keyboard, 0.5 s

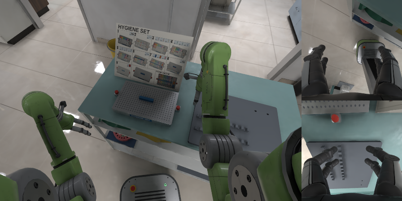R 237 572 390, 9 100 0, 29 -3 96, 70, tips 19 -42 145, 18 43 145, -18 43 145, -18 -43 145. L -367 653 244, 0 100 0, 100 0 10, 126, tips 18 74 147, 18 -74 147, -18 -74 147, -18 74 147. Base. Head -6 57. Camera 1557, 0 84 54, 100 0 0

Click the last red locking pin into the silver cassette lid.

esc
